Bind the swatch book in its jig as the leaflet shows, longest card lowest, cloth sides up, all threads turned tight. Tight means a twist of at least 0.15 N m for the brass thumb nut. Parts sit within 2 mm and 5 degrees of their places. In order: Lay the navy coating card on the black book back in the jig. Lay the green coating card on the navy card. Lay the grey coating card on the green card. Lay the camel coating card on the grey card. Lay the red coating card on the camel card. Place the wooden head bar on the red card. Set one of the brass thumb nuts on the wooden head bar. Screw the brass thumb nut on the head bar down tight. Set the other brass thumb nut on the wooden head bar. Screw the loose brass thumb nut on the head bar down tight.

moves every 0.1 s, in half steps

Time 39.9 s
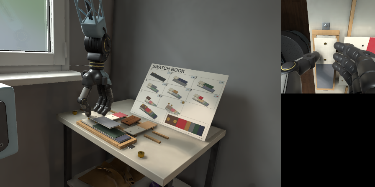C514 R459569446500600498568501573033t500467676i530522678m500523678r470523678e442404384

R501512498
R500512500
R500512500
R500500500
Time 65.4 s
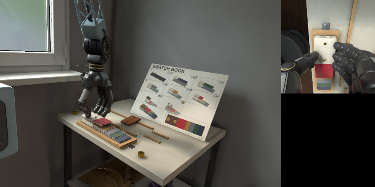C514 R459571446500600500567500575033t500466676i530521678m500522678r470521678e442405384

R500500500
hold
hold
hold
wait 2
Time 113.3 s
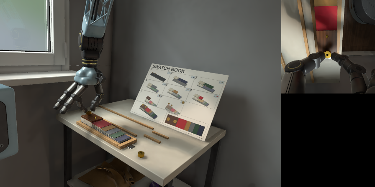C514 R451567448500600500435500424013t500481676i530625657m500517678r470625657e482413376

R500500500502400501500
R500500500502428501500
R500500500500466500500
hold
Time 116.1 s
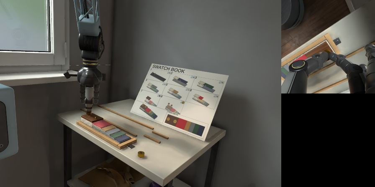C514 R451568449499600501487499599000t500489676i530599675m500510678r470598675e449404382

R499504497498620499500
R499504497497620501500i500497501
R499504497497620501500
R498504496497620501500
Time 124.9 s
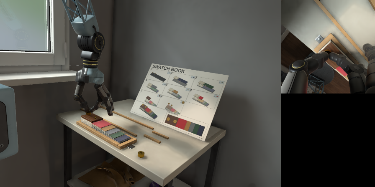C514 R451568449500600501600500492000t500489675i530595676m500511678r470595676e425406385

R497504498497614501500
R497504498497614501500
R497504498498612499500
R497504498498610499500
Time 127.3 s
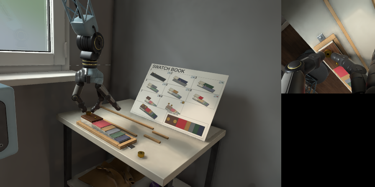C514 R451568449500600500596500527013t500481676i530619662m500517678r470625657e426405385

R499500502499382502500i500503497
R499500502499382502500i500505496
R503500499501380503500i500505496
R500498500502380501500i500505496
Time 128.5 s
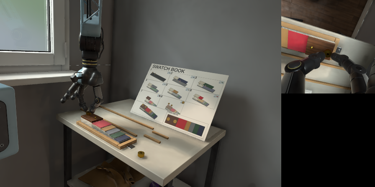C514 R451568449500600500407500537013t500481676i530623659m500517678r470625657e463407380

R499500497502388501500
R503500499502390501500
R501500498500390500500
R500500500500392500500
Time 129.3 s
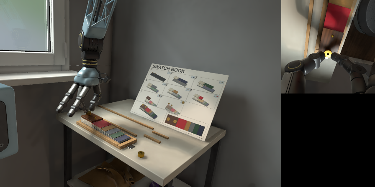C514 R451568449500600500457500410013t500481676i530623659m500517678r470625657e486416376

R501500498500428500500
R500500500500466500500
hold
hold
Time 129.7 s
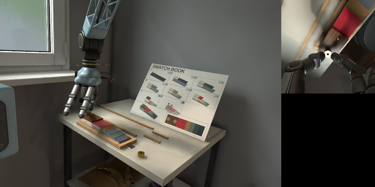C514 R451568449500600500480500402013t500481676i530623659m500517678r470625657e490418375

R500502500t500501500i500502498
R499502502t500504500m500496500
Rt500505500m500495500
R500500500500502500500t500505500m500495500
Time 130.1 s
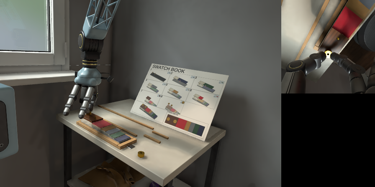C514 R451568449500600500480500402008t500484676i530622660m500515678r470625657e490419376

Rt500505500m500495500
R500502500500508500500t500505500m500494500
R499502502500540500500t500505500m500494499
R499502502500576500500t500501500m500497499
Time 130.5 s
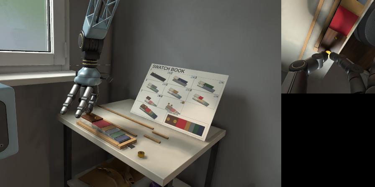C514 R451568449500600500463500407001t500489676i530622660m500513679r470625657e489418376

R498504503500600500500t500509496i500501499m500483492r500498502
R499504502500606500500t500517492i500497502m500470485r500494505
R499504502500608500500t500523488i500494505m500463479r500491508
R499504502500608500500i500492506r500491507
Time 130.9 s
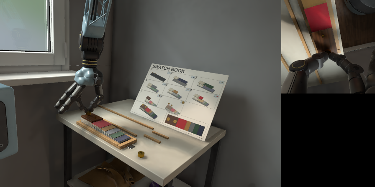C514 R451568449499600500411500455000t500489676i530615665m500512679r470618662e479412378

R499504502498610499500i500494504r500492506
R499504502498612499500i500495503r500492506
R500504500500614500500r500492505
R500504500500616500500i500502499r500492505
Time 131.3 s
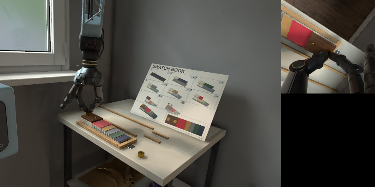C514 R451568449499600500405499531000t500489676i530604673m500512679r470609670e467408380

R500504500500616500500
R500504500498616499500r500494504
R500504500498618499500r500494503
R501504498498620499500
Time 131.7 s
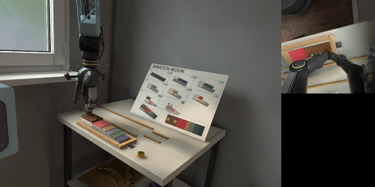C514 R451568449499600500448500585000t500489676i530607671m500512679r470603673e455405382

R499504497498622499500
R499504497498622499500r500497501
R499504497498622499500r500496502
R499504497498620499500
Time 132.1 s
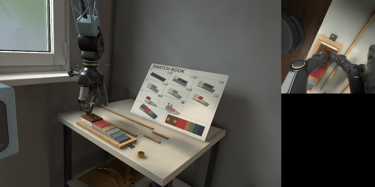C514 R451568449499600500539500592000t500489676i530608671m500512679r470597675e443404383

R498504496498620499500
R498504496498620499500
R497506498498622499500
R497506498498622499500
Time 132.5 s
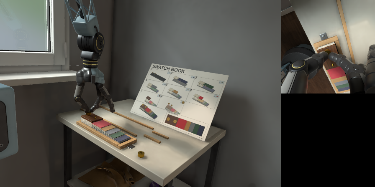C514 R451568449500600500590500543000t500489676i530608671m500512678r470596676e431405385

R497506498498620499500
R497506498499616502500
R497506498499614502500
R497506498500616500500
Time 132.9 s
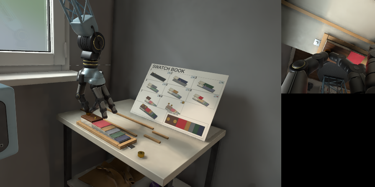C514 R451568449499600501593501464000t500489676i530608671m500512678r470596676e419407386

R496506500498614499500
R496506500498612499500
R496506500499610502500
R496506500500610500500
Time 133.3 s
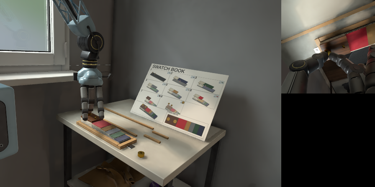C514 R451568448500600500533500405000t500489676i530608671m500512679r470596676e407411388

R496506500500604500500
R497506501500570500500
R497506501500532500500
hold
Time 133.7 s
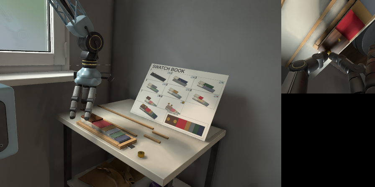C514 R451568448500600500493500400000t500489676i530608671m500512679r470596676e399414388

R500500500500498500500
hold
hold
hold
hold
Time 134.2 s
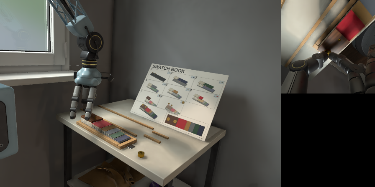C514 R451568448500600500494500400000t500489676i530608671m500511679r470596676e399414388

R500500500500510500500
R500500500500516500500
R500500500500514500500
hold
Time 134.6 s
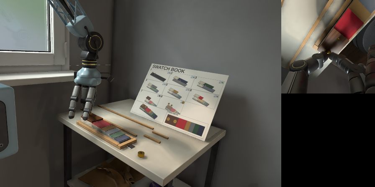C514 R451568448500600500487500401000t500489676i530608671m500511679r470596676e398415388

hold
R502500501500520500500
R502500501500534500500
R500500500500528500500
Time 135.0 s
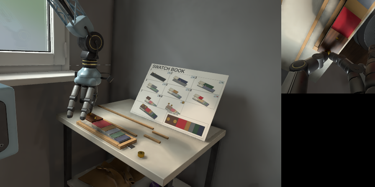C514 R451568448500600500476500403000t500489676i530608671m500511679r470596676e397416389

hold
hold
R498500499t500522488r500499500
R498502499500494500500t500515491i500504497m500473485r500507496
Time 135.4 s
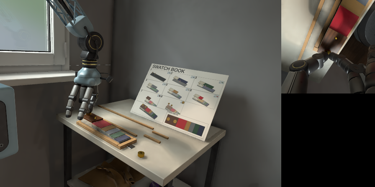C514 R451568448500600500471500404000t500489676i530608671m500511678r470595676e396416388

R498502499500460500500t500502497i500510493m500491495r500517491
R498502499500422500500t500493500m500504499r500522487
R498500499502400501500t500492500i500516487m500507500r500518488
R502500501502394501500t500492501m500508501
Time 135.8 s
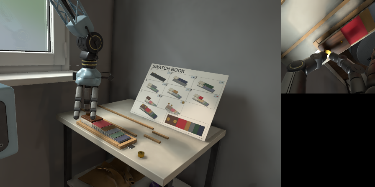C514 R451568448500600501523501403007t500484675i530618663m500514678r470615665e402413388

R502500501500394500500t500492501m500505501r500506495
R502500501500392500500t500497500i500505496r500506495
R500498500499392502500t500500501i500504496
R503498499499390502500t500502500i500502498m500499500r500505496
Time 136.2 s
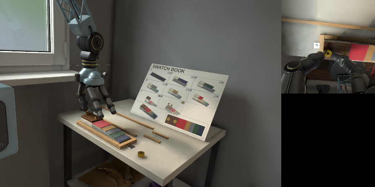C514 R451568448500600500584500445015t500479676i530624658m500517678r470619662e414408387

R503500499500388500500r500505496
R499500502502384501500r500505496
R500498500502382501500r500504496
R502498501502410501500
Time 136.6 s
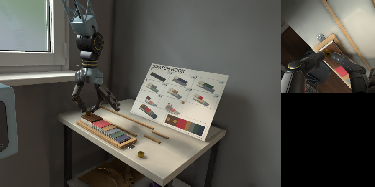C514 R451568449500600501597500523013t500481676i530625657m500517678r470623658e426405385

R500500500499456502500
R498500499499490502500
hold
hold
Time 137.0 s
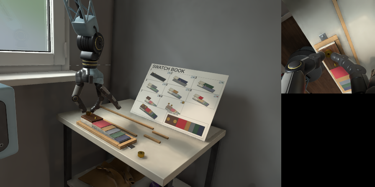C514 R451568449500600500595500533013t500481676i530625657m500517678r470624657e430405385

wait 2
Rm500499500
R502500501t500504500m500496500
Rt500505500m500495500
R502502501t500505500m500494500
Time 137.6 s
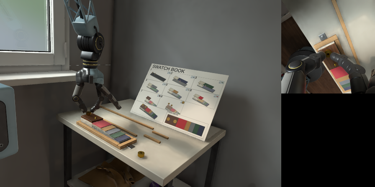C514 R451568449499600500595500532010t500482676i530625657m500515678r470624657e430405385

Rt500505500m500494500
R498502499500502500500t500505500m500493499
R498502499500508500500t500505500m500493499
R498504499498544499500t500505498i500499501m500490496r500499501
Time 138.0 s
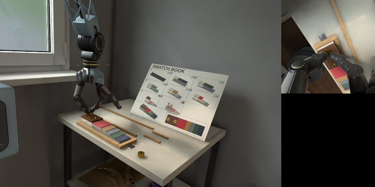C514 R451568449500600500595500530002t500488676i530625657m500513679r470624657e429405385

R498504499498582499500t500513494i500494505m500477489r500495505
R497504498500608500500t500521489i500493506m500466481r500493506
R498504496500614500500t500523488i500493506m500462478r500493506
R497504494500614500500i500492506r500492506
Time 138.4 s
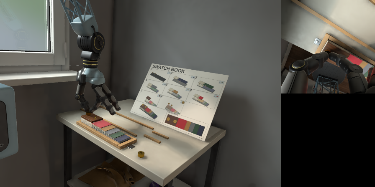C514 R452568449500600500594500466000t500489676i530619662m500510679r470619662e420407386

R495504497498614499500t500523488i500492506r500492506
R495504497498612499500i500492506r500492506
R497504498500612500500i500492505r500492505
R496506500500610500500i500492505r500492505
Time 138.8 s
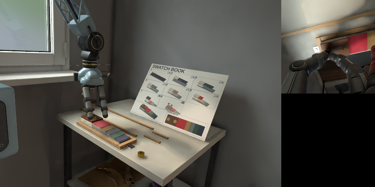C514 R451568448500600500545500411000t500488676i530610669m500511679r470610669e408411387

R500500500500462500500i500493504r500493504
Ri500493504r500492504
hold
Ri500495502r500494503
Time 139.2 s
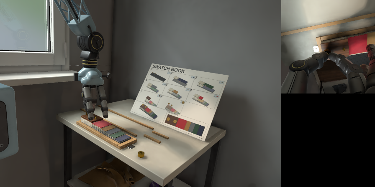C514 R452568448500600500559500419000t500488676i530601674m500510679r470601674e410410387

Ri500496502r500494503
R498500499500506500500
R498500499499520502500i500496502
R497500501500524500500
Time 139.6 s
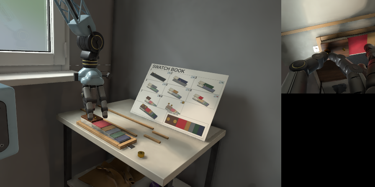C514 R451568448500600500555500416000t500488676i530597675m500510679r470595676e409410387

hold
R500500500
hold
hold
Rt500521489i500502498m500467480r500502499
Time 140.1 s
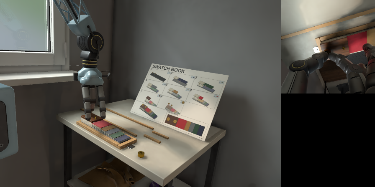C514 R451568448501600500550500413000t500488676i530595677m500511679r470595676e408410387

Rt500509494i500514492m500482489r500514492
Rt500496499i500520488m500501497r500522487
R500498500t500491500i500523486m500508499
R502486497500498500500t500490501i500519487m500509500r500516489
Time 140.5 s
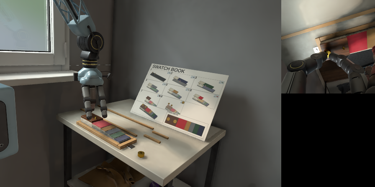C514 R451568448501600500550500413006t500484675i530616664m500514677r470615665e408410387

R508474491500490500500t500492501r500511491
R523474476500470500500t500497500i500506495m500503500
R541484461499448502500
R556496447501428503500
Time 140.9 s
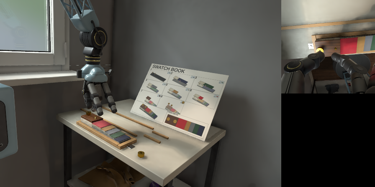C514 R455564444500600500566500424016t500479676i530624658m500519678r470624658e413405384

R564506438501418503500
R566508434502414501500
R566510434500412500500
R566510434500412500500
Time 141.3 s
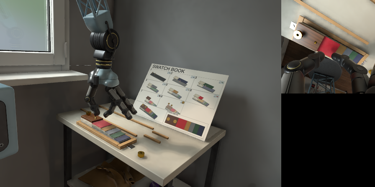C514 R470566430500600501598500482016t500479676i530625657m500518678r470624657e433399380

R566510434500412500500
R566510434500414500500
R566510434499414502500
R566510434499414502500
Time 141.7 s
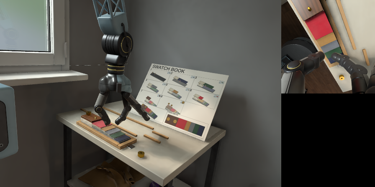C514 R483568417499600500591500541016t500479676i530625657m500518678r470624657e453396373

R566510434500412500500
R566510434502412501500
R566510434502412501500
R569510434500414500500
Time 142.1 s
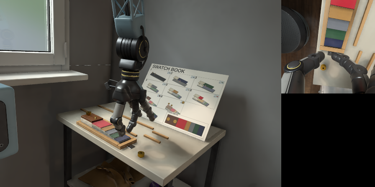C514 R497570404499600501550500587016t500479676i530625657m500518678r470624657e472395364

R565510436500416500500
R557512443500424500500
R549514452500436500500
R534518466500460500500
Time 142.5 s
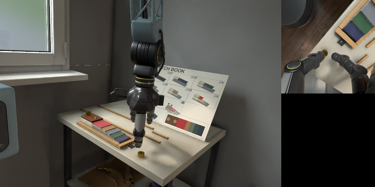C514 R507572394499600500506500600016t500479676i530625657m500518678r470624657e487396355

R518520481500482500500
R508514491
R502506497
hold
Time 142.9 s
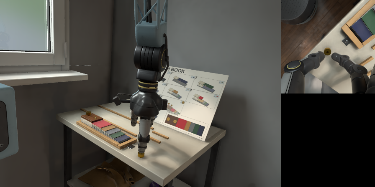C514 R509575392499600500498500600016t500479676i530625657m500518678r470624657e491398354

hold
hold
R500484500
R500466504
R495446520
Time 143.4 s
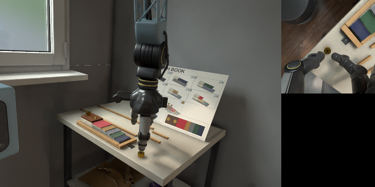C514 R509572392499600500498500600016t500479676i530625657m500518678r470624657e489396352

R489440540
R477454572
R469474597
R463494615497498501500
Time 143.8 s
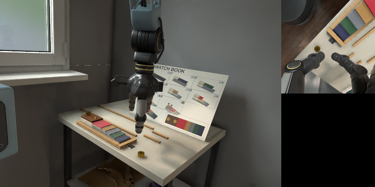C514 R505563404499600500498499600016t500479676i530625657m500518678r470624657e483392353

R462500617
R463500615500498500500
R463500615
R463500615
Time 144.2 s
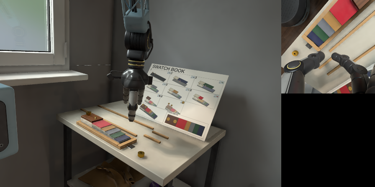C514 R498562428499600499497501600016t500479676i530625657m500518678r470624657e478399365

R463502615
R463500615501498498500
R465500616
R462500617503498499500
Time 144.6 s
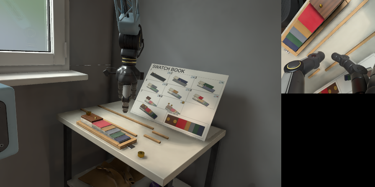C514 R490562451500600499496501600016t500479676i530625657m500518678r470624657e473407377

R463502615502498501500
R463500615
R463500615
R463500615503498499500
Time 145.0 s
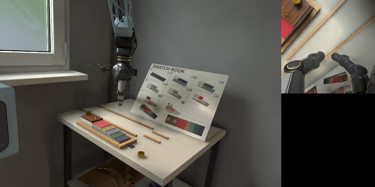C514 R482563474499600499495501600016t500479676i530625657m500518678r470624657e468419388

R463502615
R465502616
R463502615
R466500605501498498500
